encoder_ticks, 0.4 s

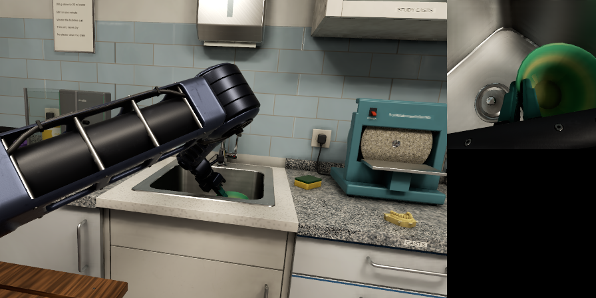R joints -44 69 59 85 -110 60 -93, 429 827 112, 50 44 -75, 76 -63 14, 6. Camera 564 -221 499, -14 97 -19, 99 15 6
1547,2828,2714,3014,791,2736,985,6

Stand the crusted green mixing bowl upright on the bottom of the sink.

1531,2840,2687,3009,773,2743,992,0
